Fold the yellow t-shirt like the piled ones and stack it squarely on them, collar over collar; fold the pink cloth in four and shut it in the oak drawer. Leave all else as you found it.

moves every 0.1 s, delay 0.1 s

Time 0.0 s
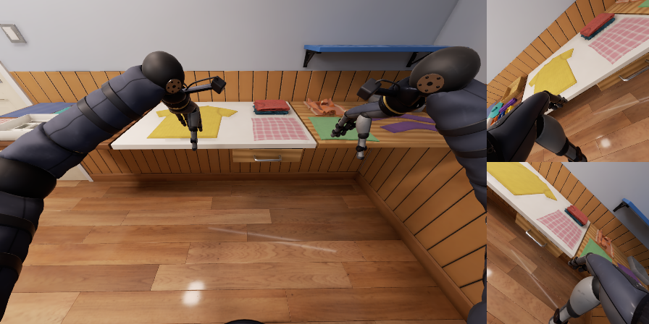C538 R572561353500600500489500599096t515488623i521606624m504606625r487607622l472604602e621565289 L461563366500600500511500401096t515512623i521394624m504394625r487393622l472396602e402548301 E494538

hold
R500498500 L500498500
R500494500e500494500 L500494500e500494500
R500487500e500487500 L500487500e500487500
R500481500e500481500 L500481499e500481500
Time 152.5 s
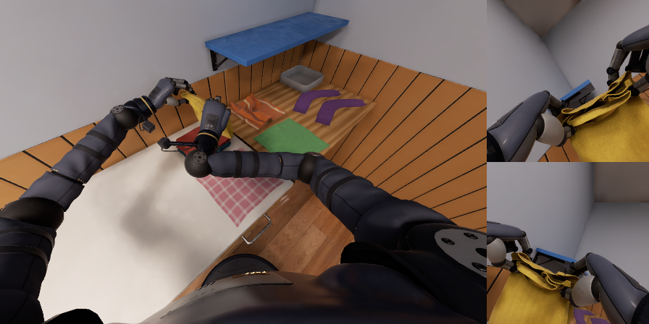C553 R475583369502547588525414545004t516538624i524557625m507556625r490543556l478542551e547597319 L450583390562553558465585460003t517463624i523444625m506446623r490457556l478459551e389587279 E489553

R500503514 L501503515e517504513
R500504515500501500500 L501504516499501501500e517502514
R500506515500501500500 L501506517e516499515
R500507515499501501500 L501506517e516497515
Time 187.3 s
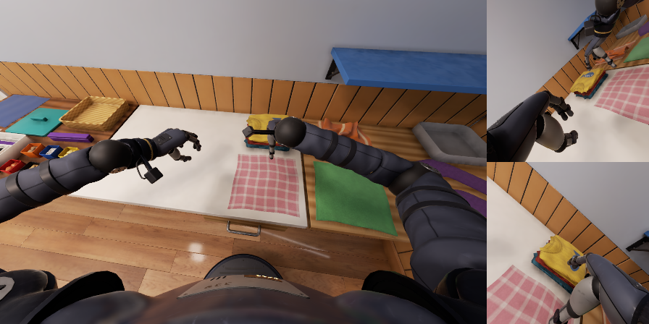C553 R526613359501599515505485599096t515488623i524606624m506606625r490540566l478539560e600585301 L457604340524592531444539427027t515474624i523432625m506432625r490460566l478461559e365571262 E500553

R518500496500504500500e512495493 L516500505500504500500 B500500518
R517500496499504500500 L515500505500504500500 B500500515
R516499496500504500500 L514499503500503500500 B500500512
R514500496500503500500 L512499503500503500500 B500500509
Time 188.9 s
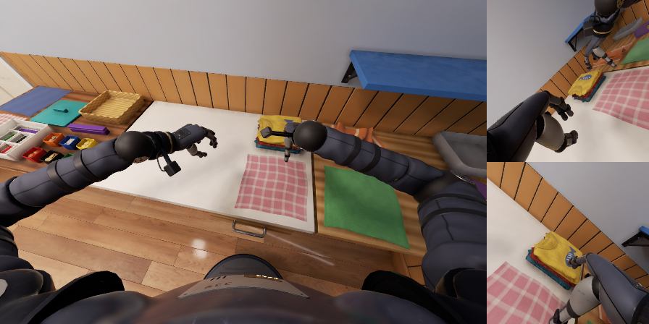C553 R538613356503599515514485598096t515488623i524606624m506606625r490540566l478539560e608583295 L468604343526592529437539432027t515474624i523432625m506432625r490460566l478461559e371577272 E500553

R503500499t500507502i500494502m500497500r500500499l501500499 L506500496499499501500
R504500498t500504501i500495501m500496500r500501500l501500500 L512500493i500499500m500499500
R505500498499500500500t500504501m500495500r500500501 L516499491499498501500
R506500499t500505501i500501500m500499500r500500501 L517500490499498502500
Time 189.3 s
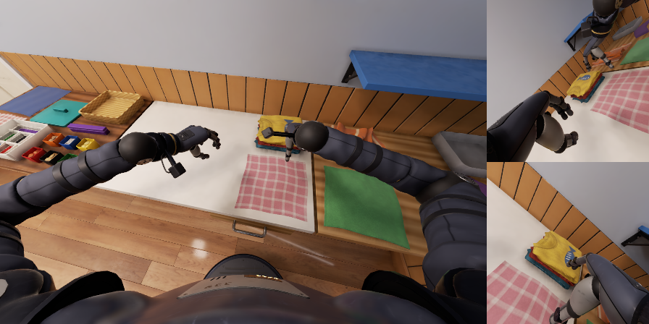C553 R540613355503599514514485598093t515493624i524600626m506602625r490540566l479539560e609582294 L472604341525593528438537431030t515476624i523431625m506431625r490460566l478461559e374580275 E500553

R506500499499501500500t500513502i500497501m500495501r500500498l500501498 L519501489498498502500
R506500498t500504500i500496500m500495500r500500499l500501500 L521501488498498502500
R507500498499500501500t500501499i500497500 L522502487498498503500
R508501498499500501500t500498499i500499499m500496500r500500501l500500501 L524502486498497503500
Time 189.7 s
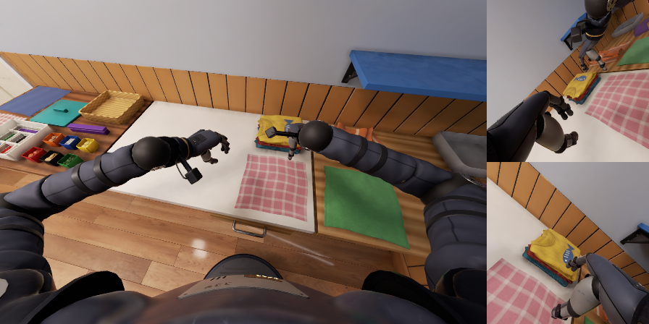C553 R543613355502599513515487598082t515500625i524597626m506597626r490540565l479540559e611582292 L481605336521594526439533428030t515476624i523431625m506431625r490460566l478461559e381586282 E500553

R508501498t500502499i500498499m500495499 L525503486497497503500
R508501498499501500500t500504500i500497500m500495500 L526503486497497503500
R508501498498501500500t500504500i500496500m500495500 L527504486497497503500
R508502499t500505500i500495500m500495500 L528504486498497503500
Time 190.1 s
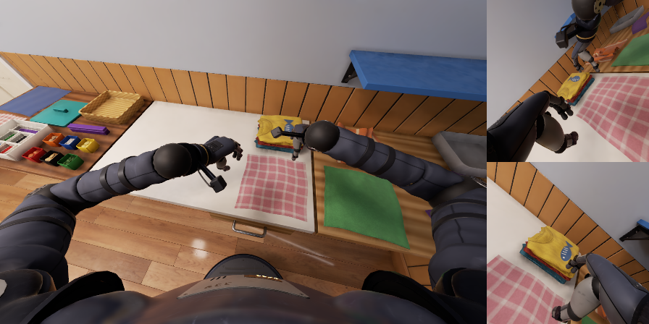C553 R546613354502599511516489598075t515502624i524594626m506592625r490540566l479540560e614581289 L492607330516596523441528424030t515476624i523431625m506431625r490460566l478461559e393592291 E500553

R509502499499500500500m500495500 L529505485497497503500e537511522
R510502499499501500500t500504500i500496500m500495500 L529506485497497503500e539509520
R509502498499501501500t500504500i500495500m500496500 L530506485497496504500
R509503499t500504500i500495500m500495500 L530506485497496504500
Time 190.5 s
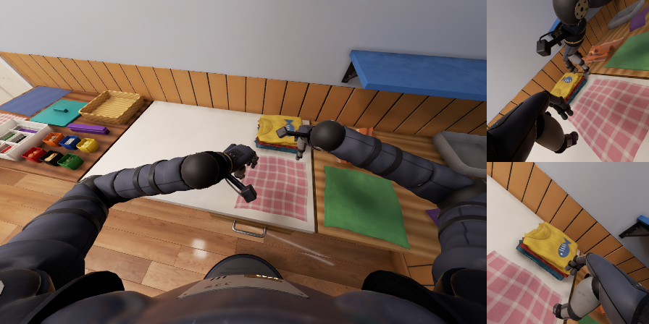C553 R550614353502600510517490598064t515507624i524588626m506585625r490540566l479540560e616580287 L504609323510598519444522420030t515476624i523431625m506431625r490460566l478461559e410597299 E500553

R510503499498500500500t500504500i500496500 L530507486497497503500
R510503499498500500500t500504500i500495500m500495500 L530508486497497503500
R509504499498501500500t500504500i500495500 L530508486497496503500
R510507499498501501500t500504500i500495500m500495500 L531507486497496503500
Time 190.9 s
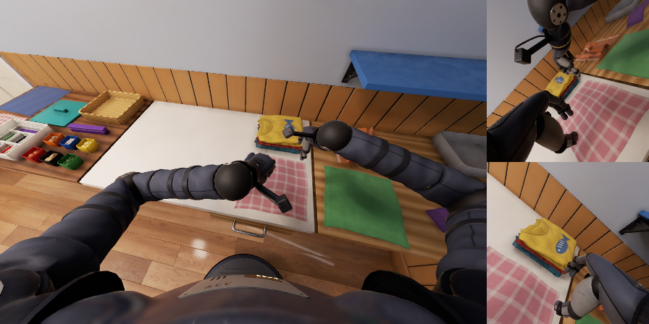C553 R554616353502600507518493598053t515512624i524582625m506580625r490540566l479540560e619579284 L517613317504599515448515416030t515476624i523431625m506431625r490460566l478461559e428601303 E500553

R511509500498501501500t500504500i500495500m500496500 L532508486497496502500e541503502
R511510500498501500500t500504500i500495500m500495500 L533509487497495501500e539503500
R510512500497500500500t500504500i500495500m500496500 L533510487497495500500e538505496
R509513501497500501500t500504500i500495500m500495500 L532511487496495500500e535499499
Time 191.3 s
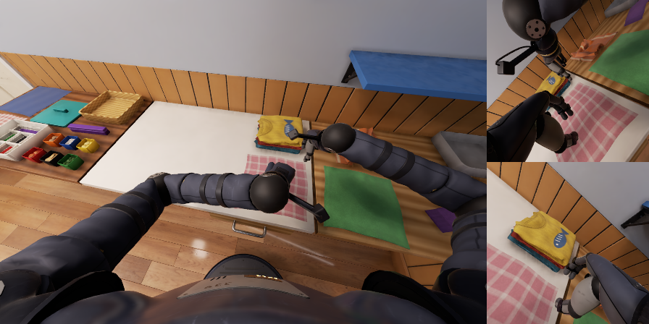C553 R558621353501600504519496598043t515517624i524576626m506574625r490540566l479540560e621579281 L530617312501599511454510412030t515476624i523431625m506431625r490460566l478461559e446603303 E500553

R508514501t500504500i500495500 L531512488496496500500e530489505
R506514501498501500500t500504500i500495500m500496500 L529513490497496500500e527484508
R504514500t500504500 L525514491497495500500e524485506
R502513500499500500500t500502500m500499500 L521514492497495500500e521490502
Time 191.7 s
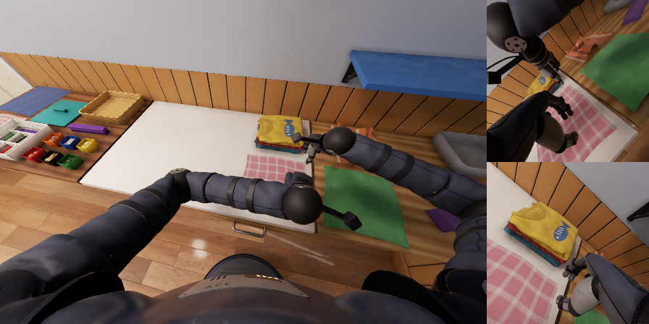C553 R561626353500600500519500598033t516521624i524570625m506570625r490540566l479540560e621580279 L543622307500600506460505409030t515476624i523431625m506431625r490460566l478461559e458597306 E500553

R503514501t500508499i500496499m500496499r500500499l500500499 L517514494497496500500e517497497
R502514501t499500500i500499500m501500500r500500501l500499500 L514515495497497500500
R501514500t499501500i500501500 L511517496498498500500
R501514500m500502500r500500501 L509518497
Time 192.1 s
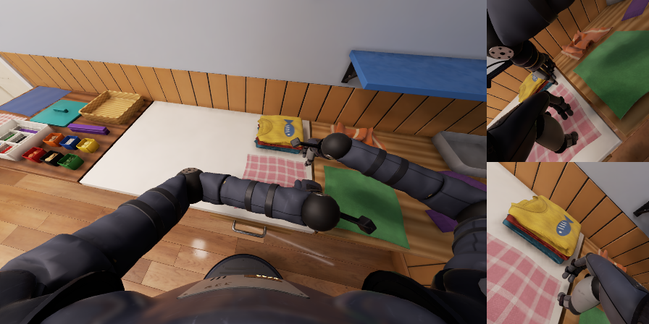C553 R562633353500600500519500598029t515524624i524568625m507569625r490540566l478539560e621582278 L549629305500600502464501407030t515476624i523431625m506431625r490460566l478461559e464598303 E500553

R501513500 L507519497499499499500e503512490
R500512500 L505519498e502512490
R500511501 L503518499499499500500
R500509501 L502515499
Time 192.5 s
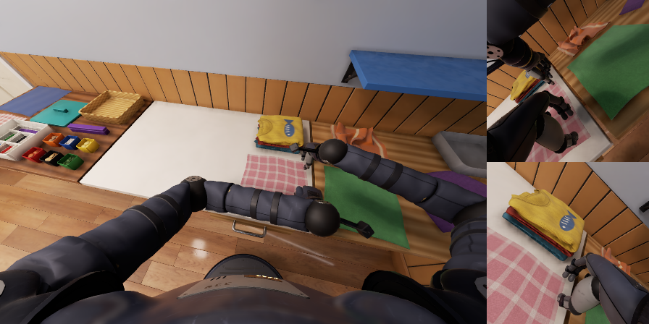C553 R562638354500600500519500598030t515524624i524569625m506570625r490540566l478539560e620584278 L552637304500600500466500406030t515476624i523431625m506431625r490460566l478461559e465602300 E500553

R500505500 L501509499
hold
hold
hold
R500500500
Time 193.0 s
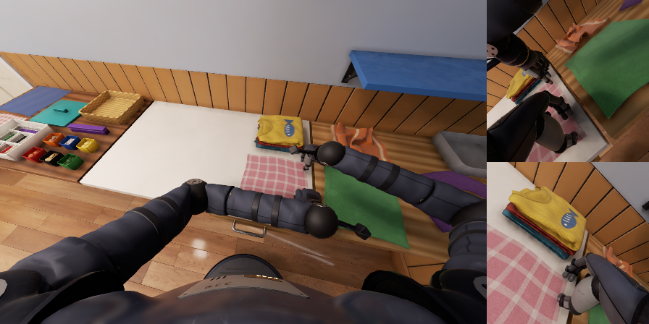C553 R562639354500600500519500598030t515524624i524569625m506570625r490540566l478539560e620584278 L552639304500600500466500406030t515476624i523431625m506431625r490460566l478461559e465603299 E500553

R499502499 L499502500501500500500
R498506498502500500500 L498504500502500499500
R498507498 L499504500
R499505499 L499501500501500500500
R500505499t501500500 L500501500
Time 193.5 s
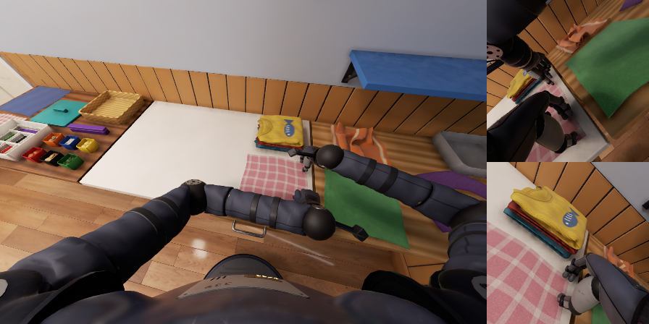C553 R562641353500600502519498598030t514525624i524569625m506570625r490540566l478539560e620585277 L552641304501600502466502406030t515476624i523431625m506431625r490460566l478461559e465603299 E500553

hold
R500504500500501500500 L500502500
L500503501
R500503500t502499501 L500504501
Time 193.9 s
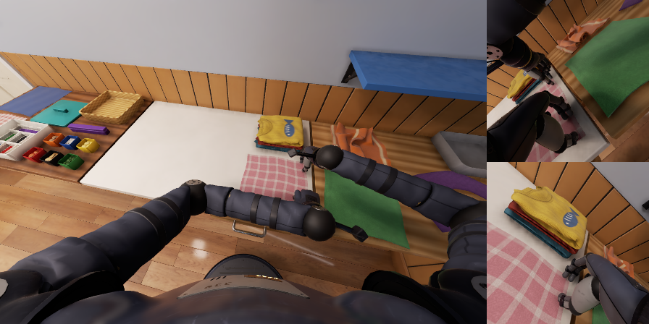C553 R562641354500600502520498598029t514525624i524569625m506570625r490540566l478539560e620585277 L552641304501600503466503406030t515476624i523431625m506431625r490460566l478461559e465604299 E500553

hold
Lt501499500
hold
R500504500t503498500
Rt503500500 Lm500501500
Rt501503500i500499500 Lt501497500
R500503499t501509498i500496499m500497499r500500498l501501498 L500503502t501490498i500504499m500505498r500500498l501500499
R500503498t501501500i500499500m500500501r500500499l501500500 Lt502484496i499507498m500507497r500500497l501500497
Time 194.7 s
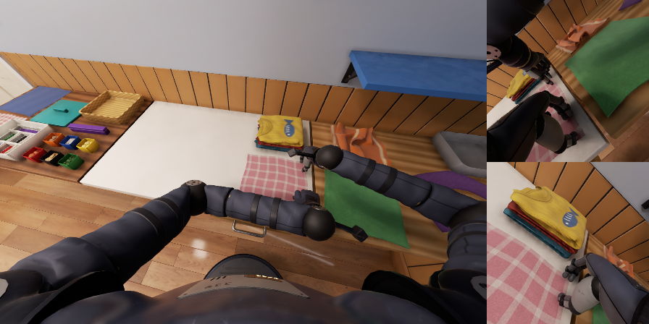C553 R562641353500600502520498598026t515528624i524568625m506569625r490540566l479539559e620586277 L552641304501600502466502406027t515474624i523432625m506433625r490460566l479461559e465604299 E500553

Rt501507498i500496499m500496499r500500499l500500499 L500503503t502479494i499510498m500509497r500500497
R500503499t500499501i500498501m500498501r500500501l500500501 L500501502t501489497i499506499m500505499r500500497l501500497
R500503498t500501500i500499500m500498500 L500501502t501490497i500507499m500506499r500500497l500500498
Rt501510498i499496499m500495499r500501498l500501498 L501502502t501494498i500506499m499505499r500500497l500500498
